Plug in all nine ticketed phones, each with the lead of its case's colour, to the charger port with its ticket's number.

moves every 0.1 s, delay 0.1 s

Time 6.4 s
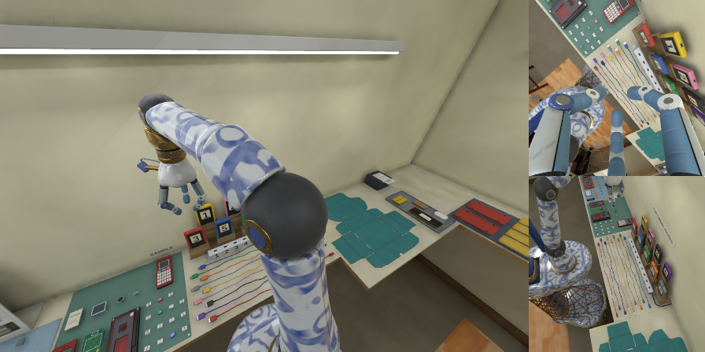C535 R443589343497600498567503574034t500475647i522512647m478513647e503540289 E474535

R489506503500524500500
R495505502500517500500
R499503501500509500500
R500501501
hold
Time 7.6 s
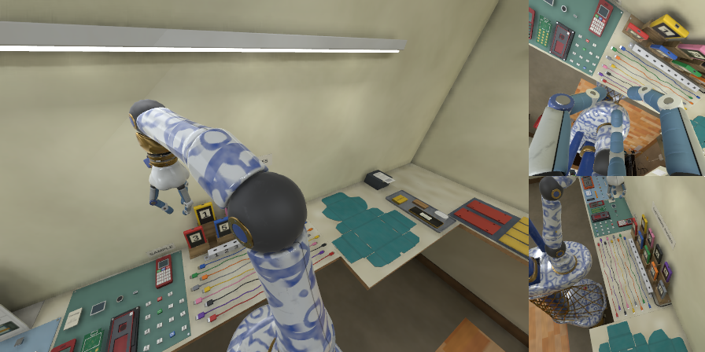C535 R438592344497600499590503544034t500475647i522512647m478513647e499541291 E474535

R500519500e500520500
R500523500e500521500
R500526500e501521499
R501525500e501521499
R500523500e501521499
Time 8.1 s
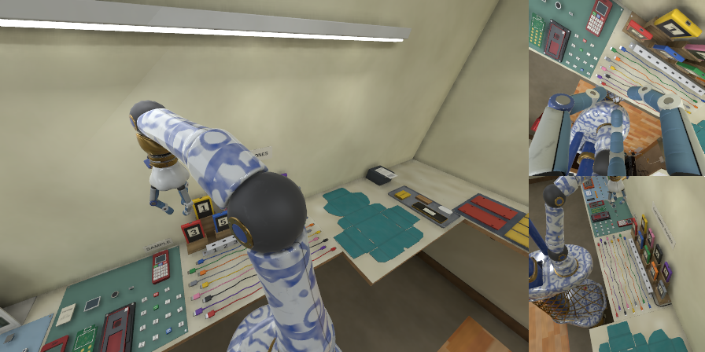C535 R438593344497600499590503544034t500475647i522512647m478513647e499541291 E474535

R500521500e500521500
R500520500e500521500
R500521500e500521500
R500520500e500521500
R500521500e500521500
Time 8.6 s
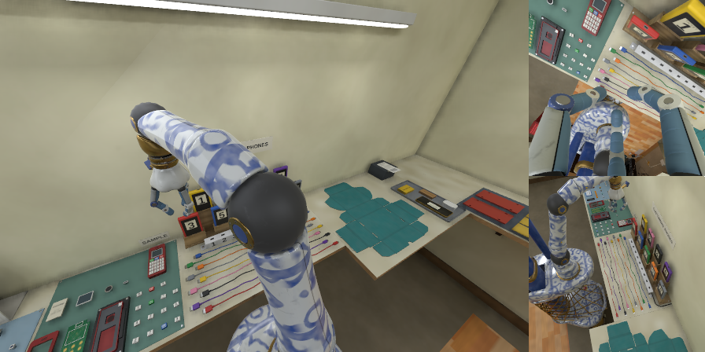C535 R438593344497600499590503544034t500475647i522512647m478513647e499541291 E474535

R500520500e500521500
R500521500e500521500
R500521500e500521500
R500520500e500521500
R500520500e500521500
